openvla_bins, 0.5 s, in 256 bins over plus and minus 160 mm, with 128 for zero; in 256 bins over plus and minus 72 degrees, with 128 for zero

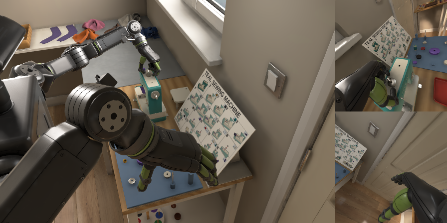R 12 119 510, 1 77 64, 96 -20 22, 96, tips 15 -12 123, 21 106 124, 4 106 125, -13 107 122, -28 104 102. L -88 -169 1328, -9 88 47, -89 -28 36, 23, tips 16 -20 107, 17 -73 107, 7 -44 69, -10 -41 60, -22 -40 55. Base. Camera 930, -1 -77 -64

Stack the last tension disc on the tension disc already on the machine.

128 128 128 128 128 128 255 128 128 128 128 128 128 128 128 128 128 128 128 128 128 128 119 134 82 131 134 131 61 128 128 128 128 128 128 128 128 130 128 129 132 129 129 132 128 128 128
